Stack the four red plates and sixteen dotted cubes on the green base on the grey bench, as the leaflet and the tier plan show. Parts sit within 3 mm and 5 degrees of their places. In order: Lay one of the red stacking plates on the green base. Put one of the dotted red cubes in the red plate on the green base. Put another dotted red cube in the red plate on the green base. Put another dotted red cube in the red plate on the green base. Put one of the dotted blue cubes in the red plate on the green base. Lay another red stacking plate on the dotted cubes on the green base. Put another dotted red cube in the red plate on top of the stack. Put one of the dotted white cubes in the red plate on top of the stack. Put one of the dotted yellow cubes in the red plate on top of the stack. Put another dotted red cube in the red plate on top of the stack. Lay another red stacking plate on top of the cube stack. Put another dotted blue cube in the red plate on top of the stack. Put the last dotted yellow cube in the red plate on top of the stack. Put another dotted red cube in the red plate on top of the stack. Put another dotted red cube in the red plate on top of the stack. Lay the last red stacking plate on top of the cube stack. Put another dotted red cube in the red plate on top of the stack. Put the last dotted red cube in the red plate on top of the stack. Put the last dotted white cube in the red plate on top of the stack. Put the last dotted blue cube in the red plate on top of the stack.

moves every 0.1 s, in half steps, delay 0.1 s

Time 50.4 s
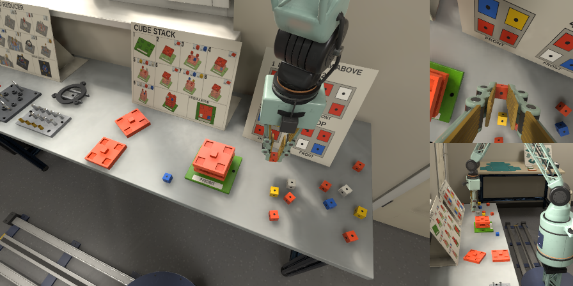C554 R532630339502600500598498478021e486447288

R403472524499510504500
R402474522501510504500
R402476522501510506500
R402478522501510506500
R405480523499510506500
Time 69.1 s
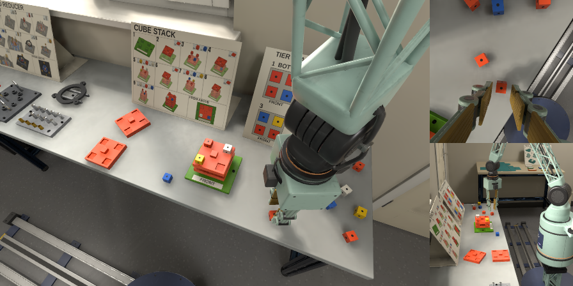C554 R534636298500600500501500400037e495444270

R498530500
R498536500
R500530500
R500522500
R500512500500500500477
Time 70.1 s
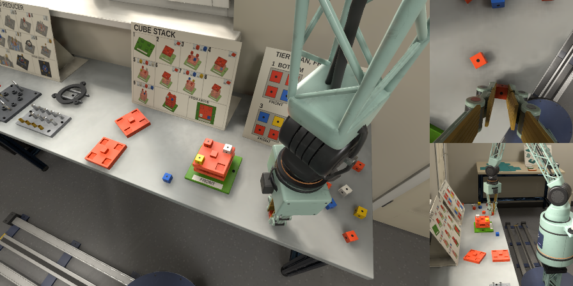C554 R533645298500600500501500400021e502449275

hold
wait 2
R495478503500496500500
R488454509500490500500
R476446520500478500500
R466456530500468500500
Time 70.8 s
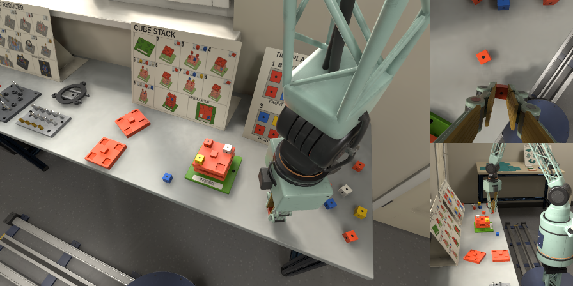C554 R531637300501600500510500400021e494444272

R460466533500464502500
R458472534500464502500
R460480533501464504500
R460482533501464504500
R462484533500464502500
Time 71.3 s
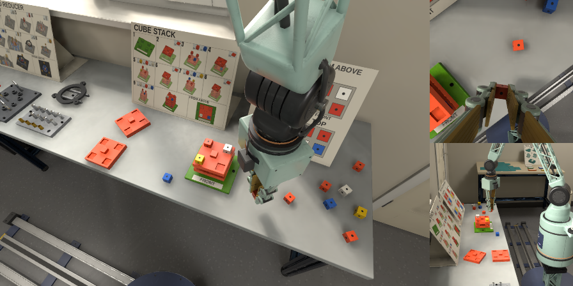C554 R520630309501600499543499410021e482439273

R460486533502464502500
R460488533503464503500
R460486533501464504500
R460486533500464502500
R458486534502464502500
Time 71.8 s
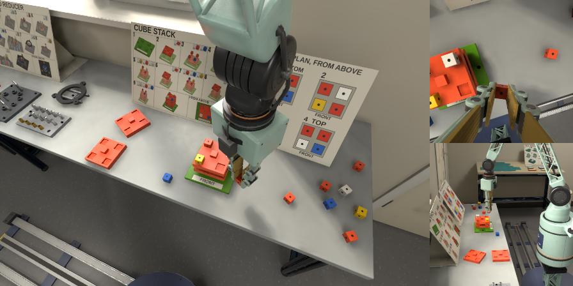C554 R509626319501600499572498430021e473437276

R458488532503464503500
R460490531501464504500
R464496531501468504500
R467500526500472502500
R477506517502478502500
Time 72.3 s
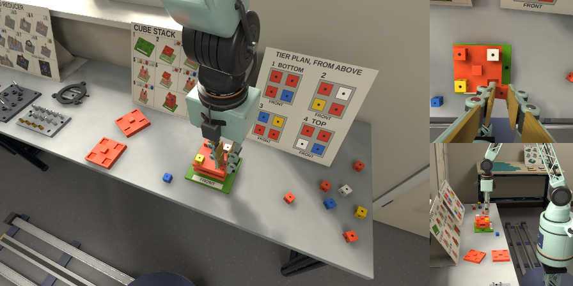C554 R499623327501600499590499456021e466436279

R484508512502486502500
R493508506
R498502502500498502500
R502500500
hold
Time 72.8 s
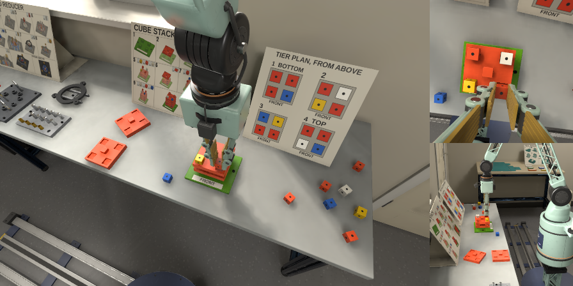C554 R497625329500600500593500463021e466437280

R500502500
R500508500
R502514500
R502514500
R500512500
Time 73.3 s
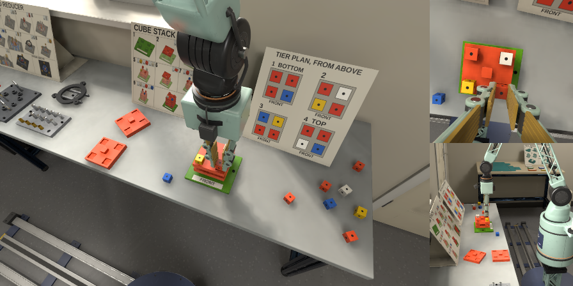C554 R497627329500600500593500463021e467438282

R500510500
R500506500
hold
hold
R500500500500500500512
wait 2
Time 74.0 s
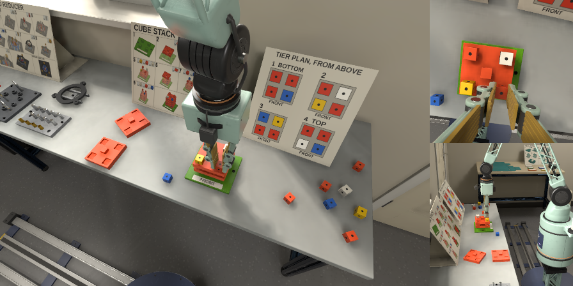C554 R497628329500600500593500463021e468439283

hold
hold
hold
R500486500
R498460500
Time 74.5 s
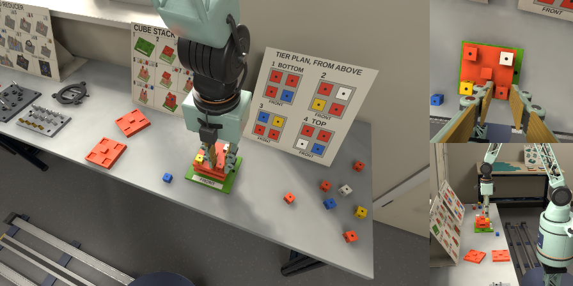C554 R497627329500600500593500463034e467438282

R482438504
R455430510
R426448518500500500503
R405478523
R397506527498500502500
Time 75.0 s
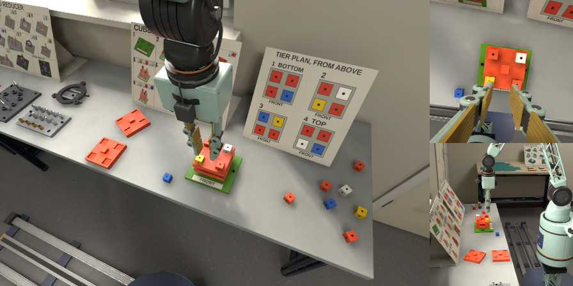C554 R482614332502600500593498462037e453431272

R395518525
R393522526
R393524526501500506500
R393524526
R395524525
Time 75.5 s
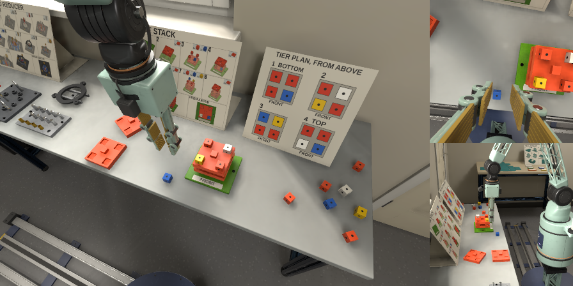C554 R454619340503600499592497462037e440433281

R393524526
R393524524
R393526524
R393524526502500508500
R393524526
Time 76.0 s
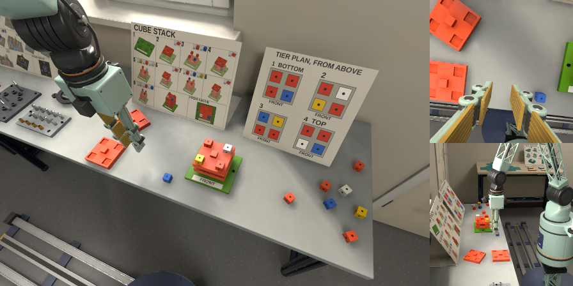C554 R425626347503600499592497462037e426437291

R395526525
R398526522501500506500
R405528523501502506500
R422528517
R449528511
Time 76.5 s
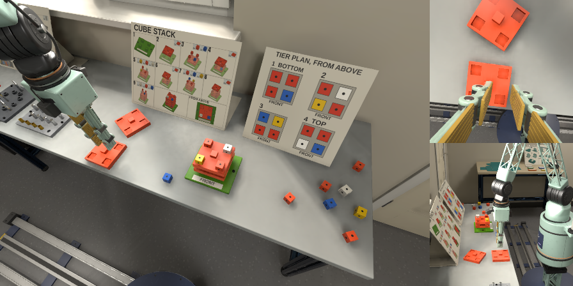C554 R400633354503600500592497461037e410443301

R474518504
R488508503
hold
hold
R500514498
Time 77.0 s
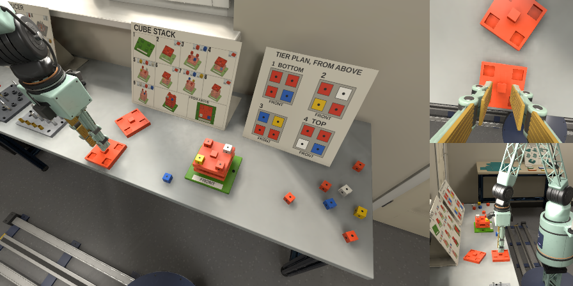C554 R397635355501600500592499461037e409445303

R500528498
R500532500
R500526500
R500518502
R498510502500500500476
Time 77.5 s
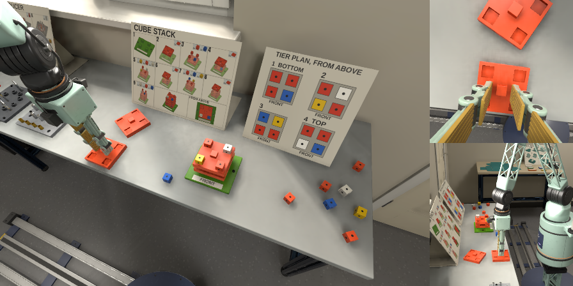C554 R397642354500600500592500461037e408449309

R500504500
R500502498
R500502500
hold
hold
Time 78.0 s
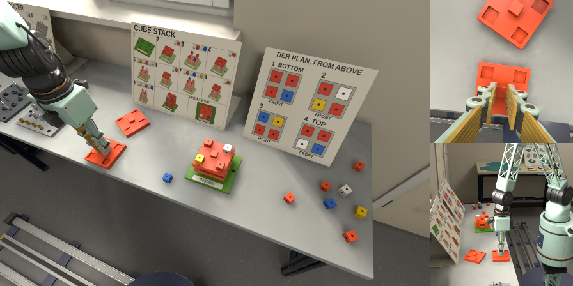C554 R397642355500600500592500461019e407449310

R500502500500500500492
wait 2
R506480499
R516456497
R543442492
R570446491
R588456489
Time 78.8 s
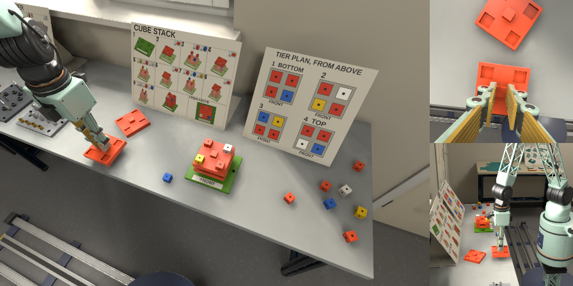C554 R403633353500600500592500461019e415442299

R595468485500500498500
R599476484
R599478484
R599478486
R599478484
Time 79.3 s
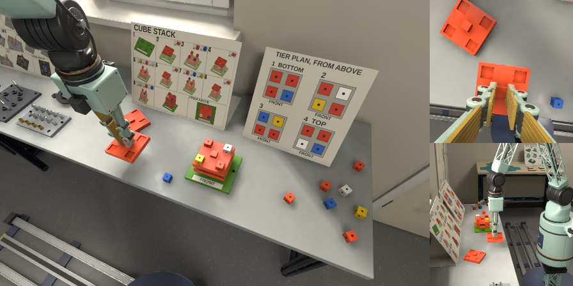C554 R429625349498600501592502461019e432437290

R599480484497498495500
R599480484
R599480484
R599478484
R599480486
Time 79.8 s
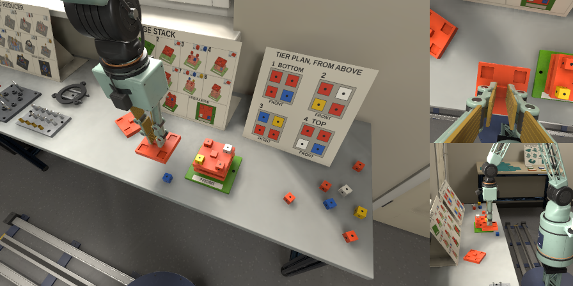C554 R456619345497600501593503462019e445434282

R601480486499500494500
R601482486
R599486484
R591496486
R577508487
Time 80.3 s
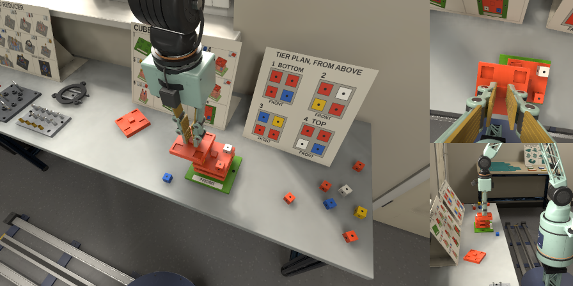C554 R483614341497600501593503462019e457434277

R550520493
R524526499
R508518500
hold
hold
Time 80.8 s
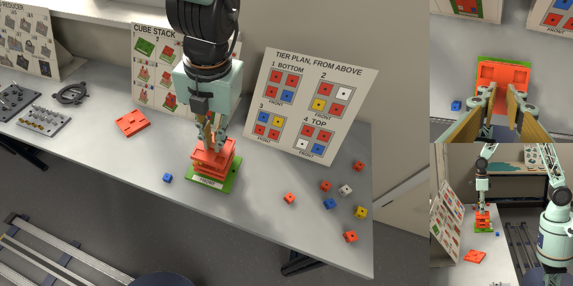C554 R492618339500600500593500462019e461436281

hold
R500506500
R500512500
R500514500
R500512500
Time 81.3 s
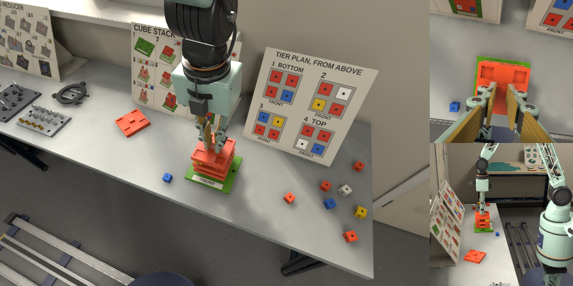C554 R492620339500600500593500462019e462437282

R500508500
R500504500
hold
hold
hold
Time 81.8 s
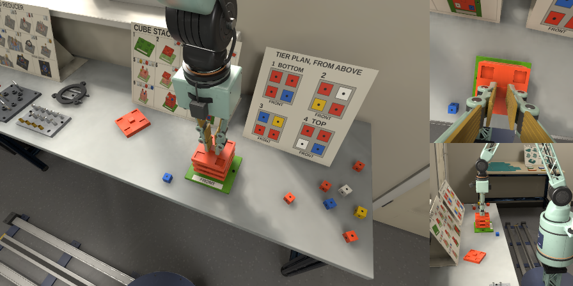C554 R492621339500600500593500462019e462437283

R500502500500500500515
hold
hold
hold
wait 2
R498486498
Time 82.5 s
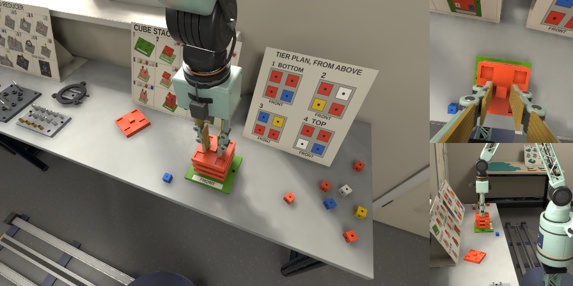C554 R492622339500600500593500462034e462438283

R491460498
R467450491
R432464478500498500500
R408490471
R399514469
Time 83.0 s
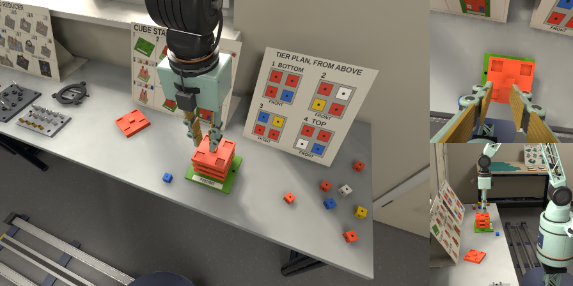C554 R482613336501600500593499463034e451432273

R401538471
R406552472499498504500
R423564476
R443574482
R467572489
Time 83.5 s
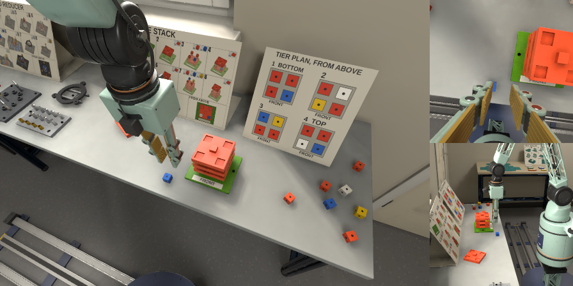C554 R458626329503600500593498464034e444435284

R487556495
R497534497
hold
hold
R498500500
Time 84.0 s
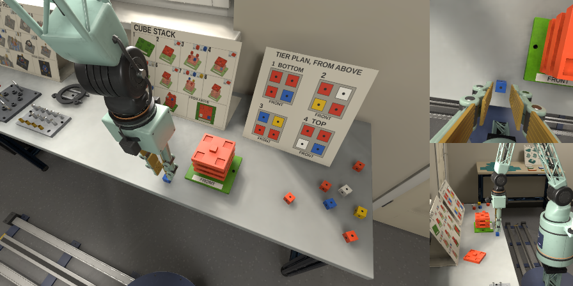C554 R455636328500600500593500464034e446439293

hold
hold
R500514500
R500530500
R500536502
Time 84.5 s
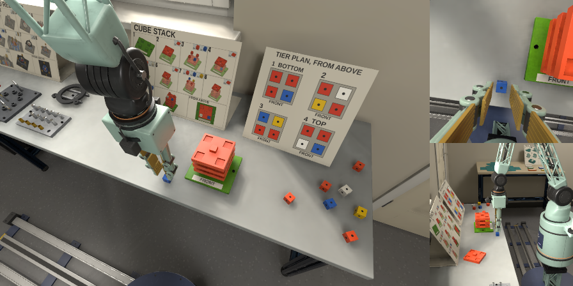C554 R455638328500600500593500464034e447441297

R500532500500498500500
R500522500
R498512500500500500479
R498504500
hold
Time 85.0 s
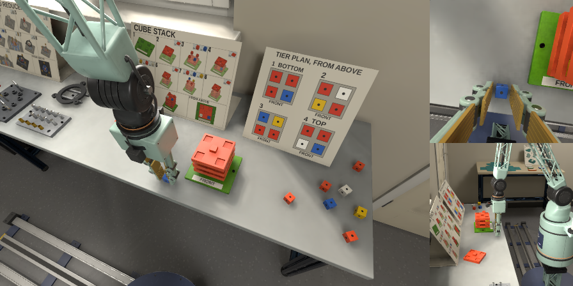C554 R455645328500600500593500464034e448445303

hold
hold
hold
hold
hold
R502480500
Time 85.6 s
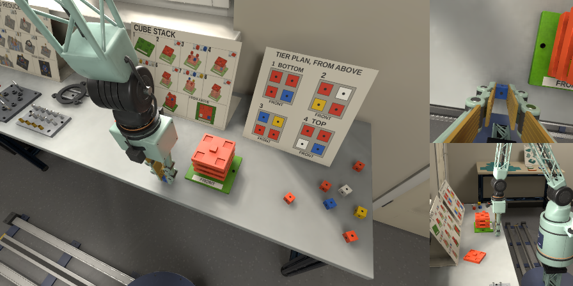C554 R455645328500600500593500464021e449445304

R504456501
R512432508
R525422519
R541424528
R555434537500502500500
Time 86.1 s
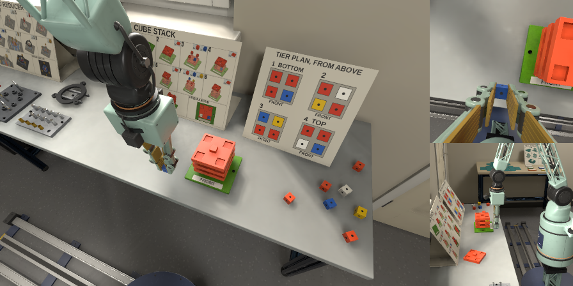C554 R460627331500600500593500464021e447435284

R565448543
R571456544500502498500
R576464549
R576470549499502496500
R570484546
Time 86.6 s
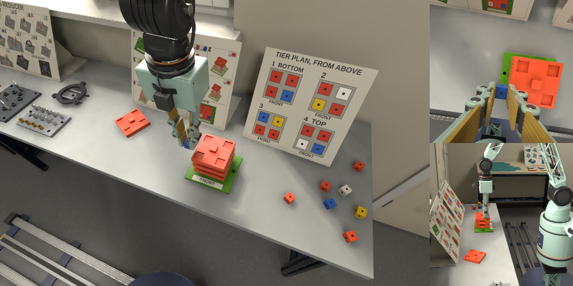C554 R479615343498600500593501463021e454435280

R560498540501502496500
R539512526
R519522510
R507518505
hold
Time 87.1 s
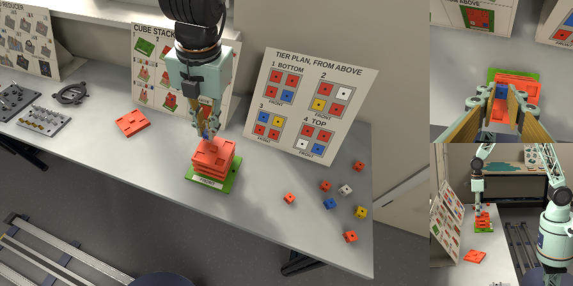C554 R488618349500600500593500462021e459438286

hold
hold
R500508500
R500514500
R500516500
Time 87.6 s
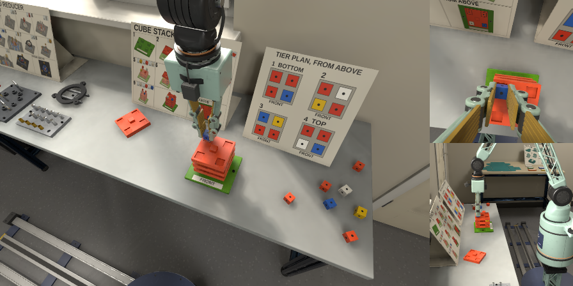C554 R488619349500600500593500462021e459438287

R500514500
R500510500
R500506500
hold
hold
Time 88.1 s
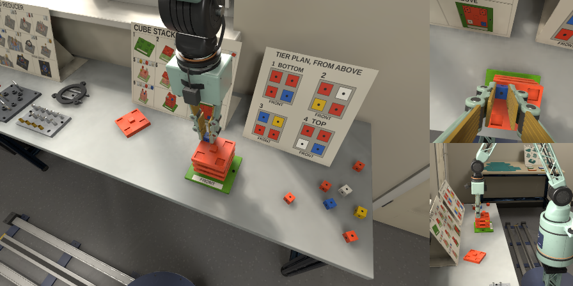C554 R488621349500600500593500462021e460439289

hold
R500500500500500500512
hold
hold
hold
R500486500
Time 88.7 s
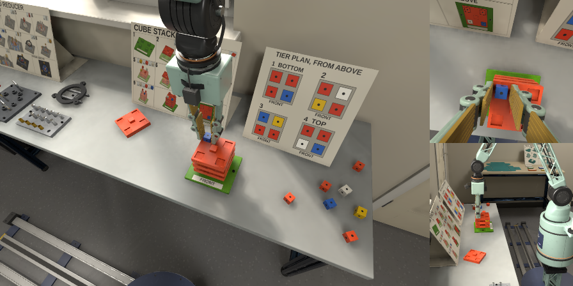C554 R488621349500600500593500462034e460439289

R502460498
R516438490500502500500
R545432480
R571452468498504500503
R587484460498506500500
